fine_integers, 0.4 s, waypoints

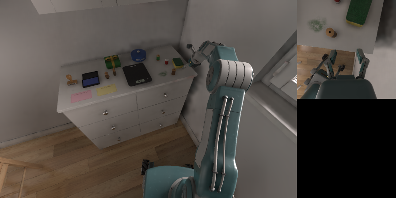R 733 -28 948, 40 28 -87, 58 -81 1, 50. Base. Head 6 52. Camera 18 162 1476, 62 6 -79, 10 -100 0
73287,-2763,94837,-27614,-8902,-7321,4969,0,0,0,979,9009

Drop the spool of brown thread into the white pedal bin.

73731,2326,93230,-27552,-9018,-7287,4968,4,5,-1,987,9009
